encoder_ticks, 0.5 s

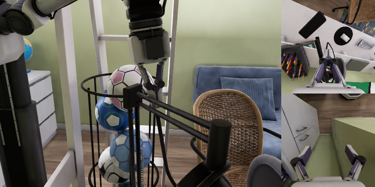R joints 127 23 67 -16 -58 -10, 644 -456 1178, 0 0 -100, 0 100 0, 96. L joints 153 64 70 -65 -68 2, 464 745 1201, 4 16 -99, -31 94 14, 0. Torso joints 845. Camera 904 752 1366, -94 -8 -33, -9 100 1
3490,2315,2815,1863,1389,1930,96,3790,2772,2839,1306,1269,2069,0,845

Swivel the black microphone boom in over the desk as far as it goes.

3490,2316,2814,1863,1388,1929,96,3793,2766,2856,1313,1270,2077,0,845
